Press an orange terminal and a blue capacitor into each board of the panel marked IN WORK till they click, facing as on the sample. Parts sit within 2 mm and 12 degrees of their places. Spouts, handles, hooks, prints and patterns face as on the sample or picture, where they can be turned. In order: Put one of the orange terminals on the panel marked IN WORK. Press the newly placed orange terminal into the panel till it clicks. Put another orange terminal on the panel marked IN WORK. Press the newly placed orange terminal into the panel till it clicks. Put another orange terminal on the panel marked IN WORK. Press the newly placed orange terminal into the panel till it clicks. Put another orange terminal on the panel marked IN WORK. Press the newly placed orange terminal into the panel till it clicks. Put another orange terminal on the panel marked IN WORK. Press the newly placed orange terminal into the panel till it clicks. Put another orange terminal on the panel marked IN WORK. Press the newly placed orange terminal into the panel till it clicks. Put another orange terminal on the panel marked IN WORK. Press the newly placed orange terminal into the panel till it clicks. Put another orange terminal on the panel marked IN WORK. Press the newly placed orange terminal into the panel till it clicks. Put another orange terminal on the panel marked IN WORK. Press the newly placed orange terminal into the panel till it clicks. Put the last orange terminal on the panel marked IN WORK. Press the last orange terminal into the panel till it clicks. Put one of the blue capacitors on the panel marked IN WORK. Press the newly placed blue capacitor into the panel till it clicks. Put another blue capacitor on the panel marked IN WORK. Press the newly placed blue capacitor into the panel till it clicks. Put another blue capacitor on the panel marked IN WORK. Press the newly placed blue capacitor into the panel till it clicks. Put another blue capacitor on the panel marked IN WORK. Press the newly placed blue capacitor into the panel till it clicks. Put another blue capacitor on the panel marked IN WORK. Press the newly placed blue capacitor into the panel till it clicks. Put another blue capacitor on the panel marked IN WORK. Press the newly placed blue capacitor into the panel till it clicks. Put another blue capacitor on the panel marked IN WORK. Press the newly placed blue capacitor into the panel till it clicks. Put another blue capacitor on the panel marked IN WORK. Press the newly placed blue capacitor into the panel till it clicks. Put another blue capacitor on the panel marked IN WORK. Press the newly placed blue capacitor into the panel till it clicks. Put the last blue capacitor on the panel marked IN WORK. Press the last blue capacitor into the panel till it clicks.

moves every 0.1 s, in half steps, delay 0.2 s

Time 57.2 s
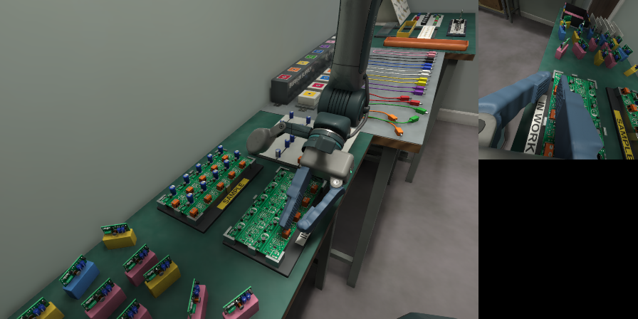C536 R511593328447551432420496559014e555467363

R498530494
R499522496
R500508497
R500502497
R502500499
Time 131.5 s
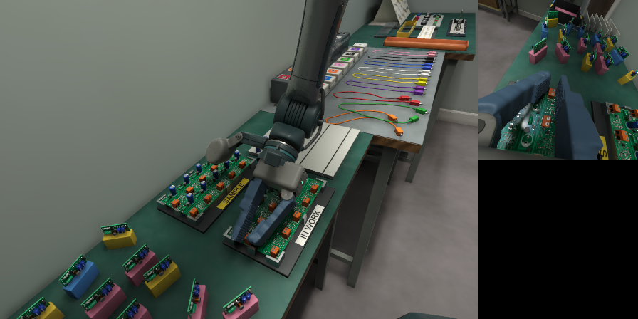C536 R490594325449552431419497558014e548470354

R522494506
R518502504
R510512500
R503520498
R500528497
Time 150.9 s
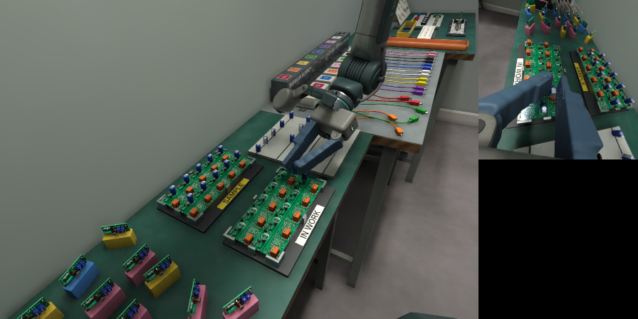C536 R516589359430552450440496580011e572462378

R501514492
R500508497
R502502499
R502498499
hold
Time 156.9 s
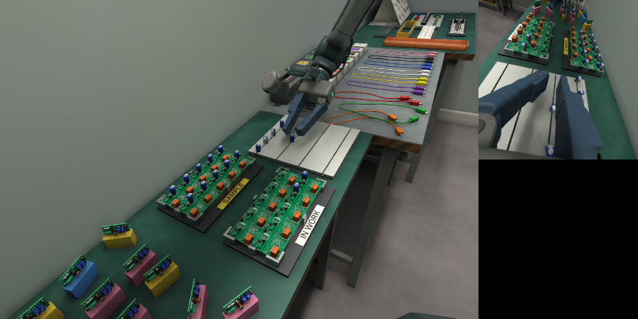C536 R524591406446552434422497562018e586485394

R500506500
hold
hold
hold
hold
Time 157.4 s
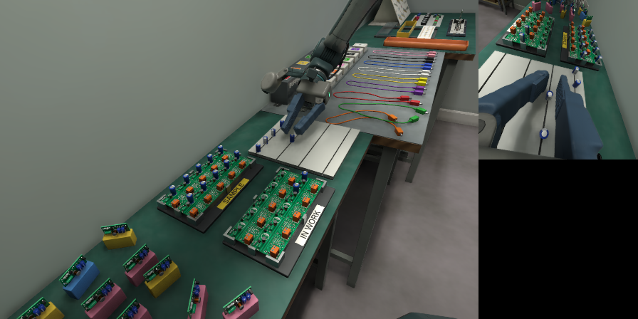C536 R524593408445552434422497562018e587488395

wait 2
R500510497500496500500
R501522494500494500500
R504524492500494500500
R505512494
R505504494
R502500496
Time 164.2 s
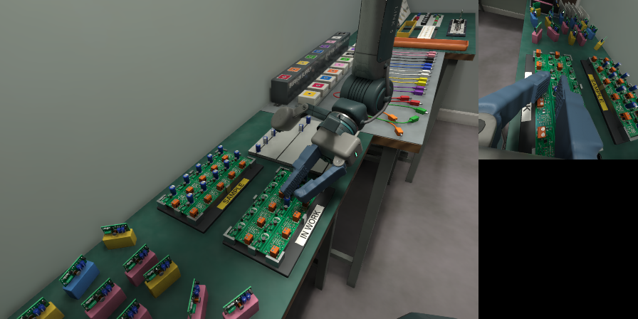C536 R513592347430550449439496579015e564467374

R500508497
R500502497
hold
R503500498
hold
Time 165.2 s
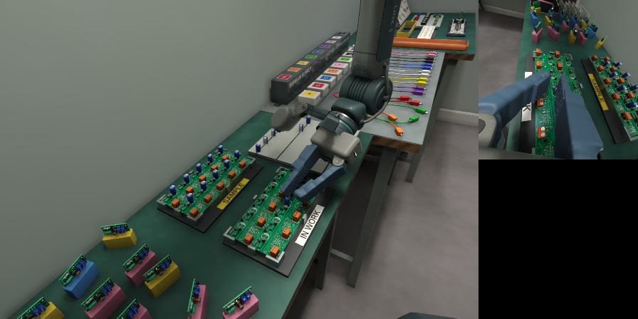C536 R513590348431551449439496579015e565463373

R510500520523484498500
R513500535539470496500
R517500547550454493500
R522502556556444491500
R524504562557436490500
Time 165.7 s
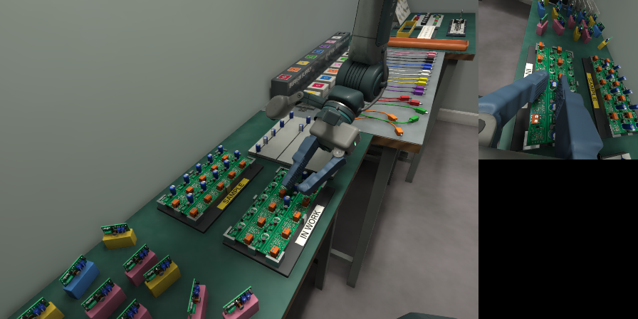C536 R516590352441563451427483566018e567455370

R525502564554432490500
R523502565549428486500
R523500565544424485500
R522500563540422483500
R524500562536422481500
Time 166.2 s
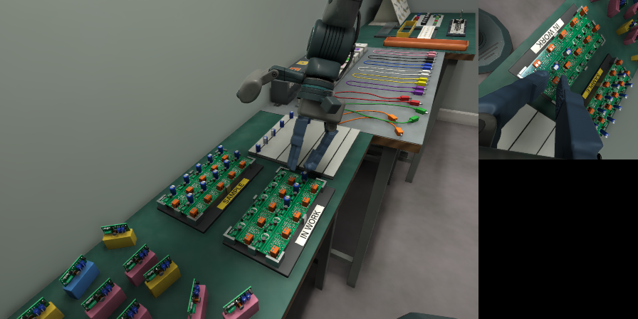C536 R522591368476589462403475502018e566448364

R524500562530420480500
R526500563526418478500
R526498563523418473500
R526498563520418470500
R525498564518420467500
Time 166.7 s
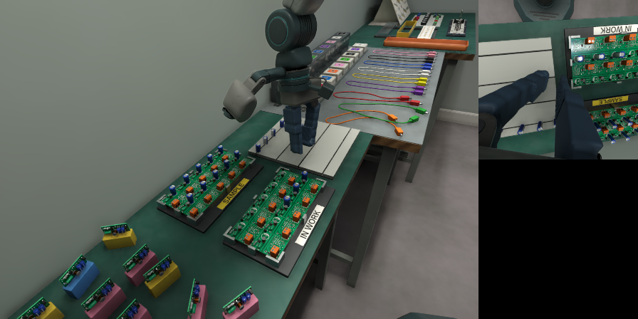C536 R529592385513598485426499432018e561451360

R526498565515420464500
R526496565512422459500
R526496565510424456500
R525494564507426452500
R526494563505428446500
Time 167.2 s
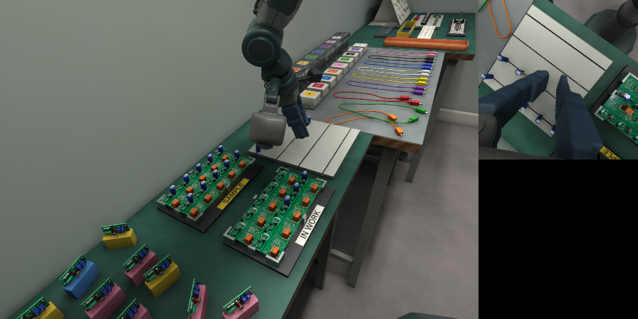C536 R535591404544587521500523403018e554459357

R525494564504432442500
R524494562503438440500
R520498555501450444500
R518502541502462452500
R513508528501476467500
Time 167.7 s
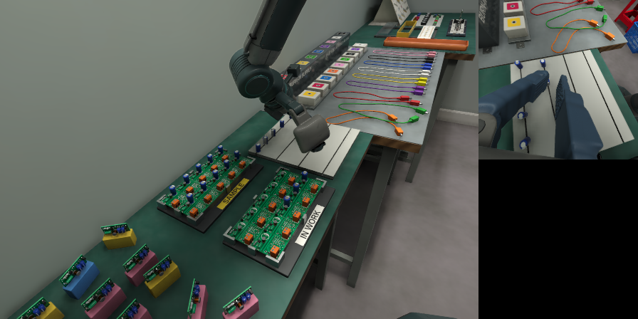C536 R540590419558564550558510419018e548473356

R510510513501488482500
R505510504
R504508499
hold
hold
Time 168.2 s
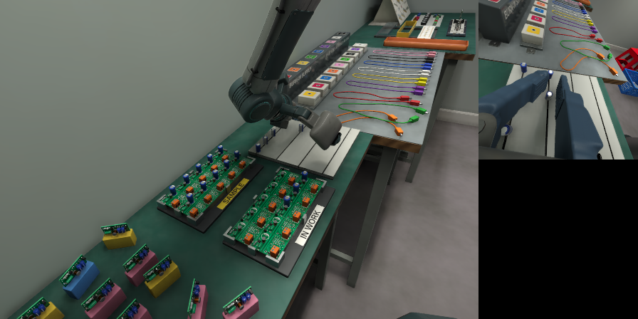C536 R542593424562551559570496429018e547481357

hold
hold
hold
R504498499
hold
R503498500
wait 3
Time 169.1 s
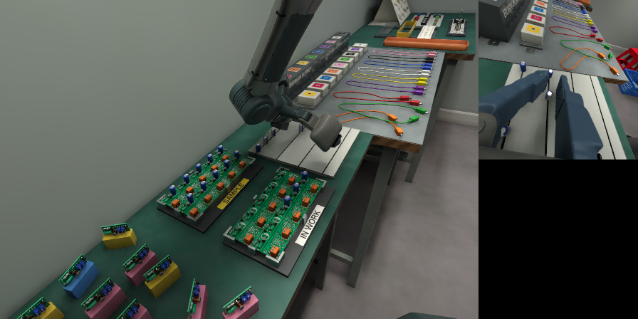C536 R542593424562551559570497429018e547481357

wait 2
R503510500500496500500
R502522503500494500500
R501524504
R498514504500498500500
R498504501
R500500500500500500482
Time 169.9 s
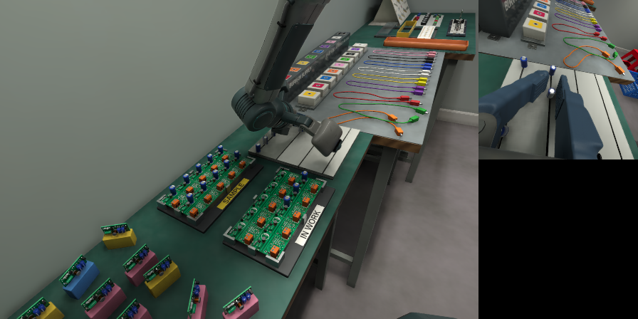C536 R542598425561551561572496431018e546485357

hold
hold
hold
R503494500
R502480499
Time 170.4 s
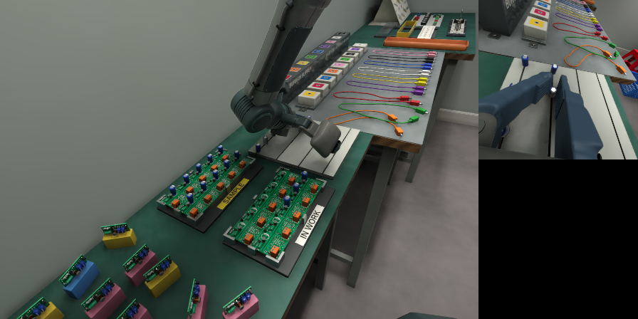C536 R542598425561551560572496431011e546486357

R502464499
R501454494501502504500
R500454490500506510500
R493464478499516523500
R488478464501528534500
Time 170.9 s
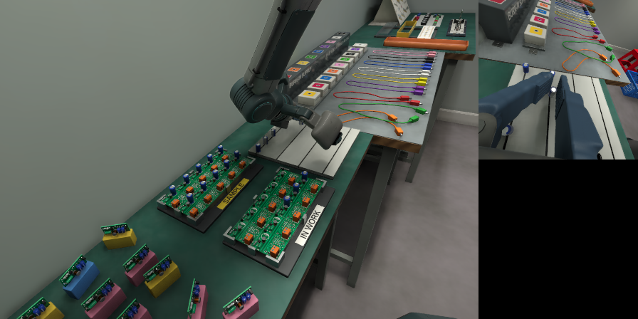C536 R541590424560553560571499430011e547477356

R484492447500542547500
R481500437498550554500
R477502432496558555500
R477502432495562554500
R477502432494566549500
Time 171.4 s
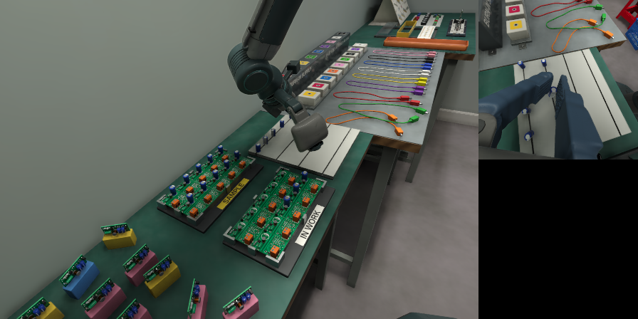C536 R536588409551578536529524407011e551463354

R476502431492568546500
R474502432491572542500
R474500432489574538500
R476500431486574535500
R474498432485574533500
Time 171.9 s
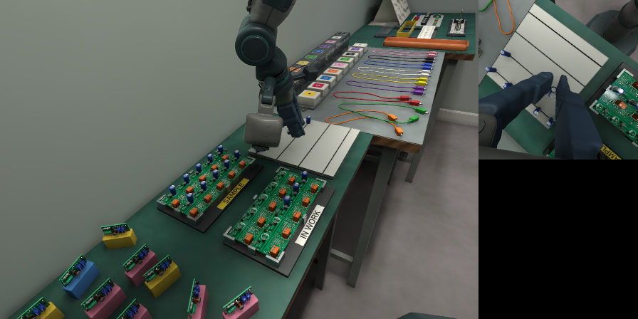C536 R529589393533594508467519408011e556453355

R476500433483576530500
R476498433480576527500
R474498432475576523500
R474498432472576523500
R476498433470576520500
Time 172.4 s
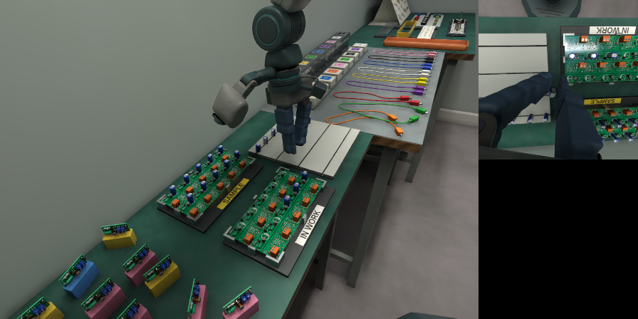C536 R521589375503598480414492449011e561447357

R477496432466574518500
R474496432462572516500
R474496432459570515500
R474496432455568513500
R474494432450564512500
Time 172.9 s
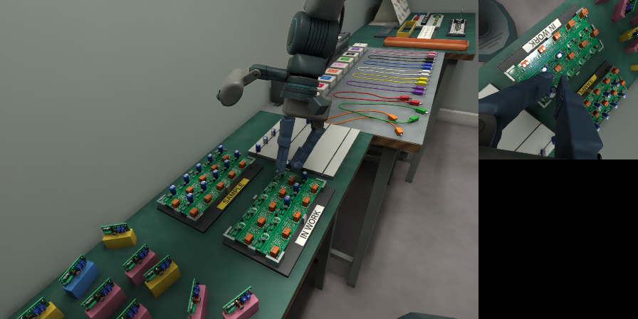C536 R512588356464584460407473525011e563446359

R473494430445560513500
R474494435444556512500
R477500442447548509500
R481506454456536508500
R490512470469522505500
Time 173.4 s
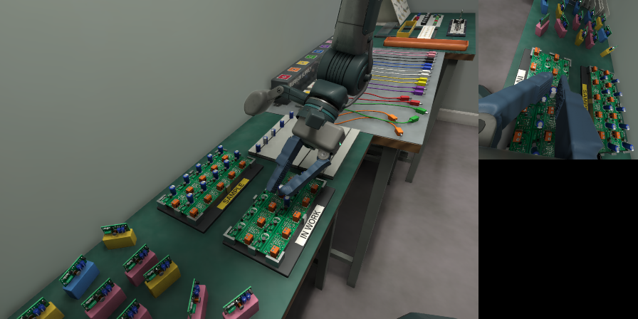C536 R505588341435558451435490575011e560456362

R495516484485510503500
R500516493494504502500
R502510496
hold
R503500500
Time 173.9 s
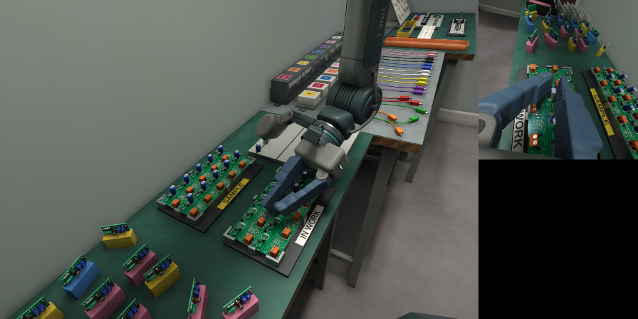C536 R504592338430551451441497581011e556465364

hold
hold
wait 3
R499504498500496500500
R499512498500494500500
R502516499
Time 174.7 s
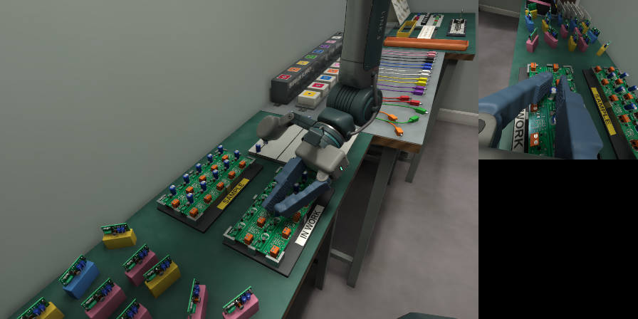C536 R504592338430552450441497580011e556465364

R503512498
R502506499
hold
hold
R502498499
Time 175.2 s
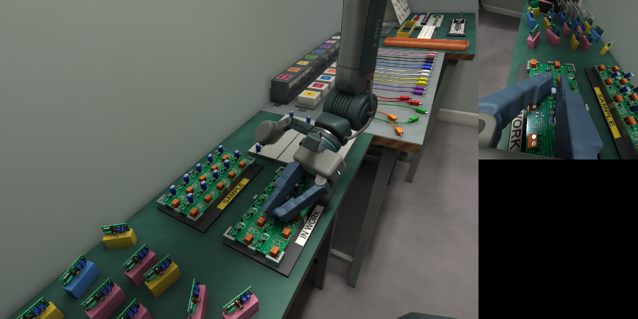C536 R503595338431551449439497579011e556468365

R502494499
R502492499500498500500
R502494496
R502502499500498500500
R502508499
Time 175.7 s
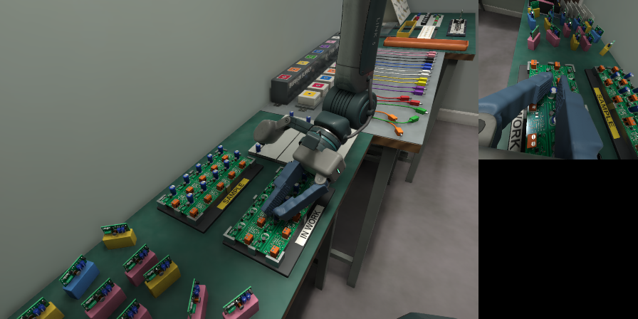C536 R503594338432551448438497578011e556467364

R502506499
hold
hold
R503500498500500500510
R503500498500500500504
hold
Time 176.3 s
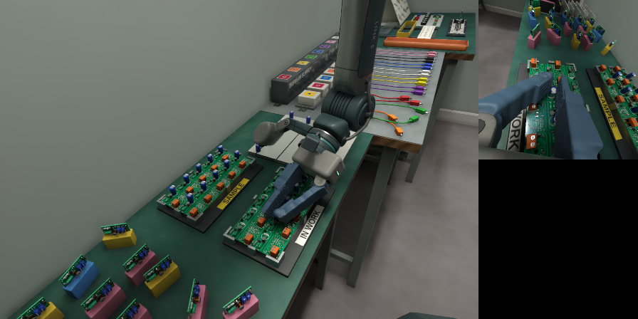C536 R503595338432551448438497578011e556468365

R502498499
hold
R500496500
R500488500
R501476502
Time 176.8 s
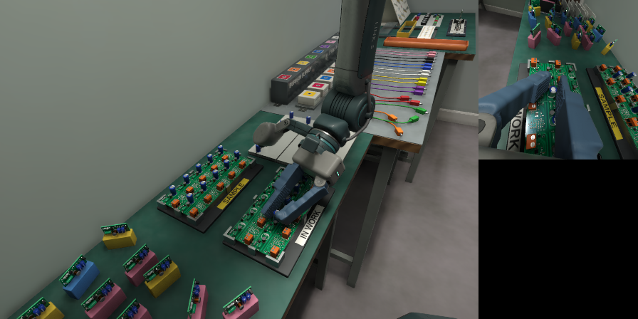C536 R503596338432551448438497578015e556469365

R506472501
R512478499
R517486500
R522494499
R517502500
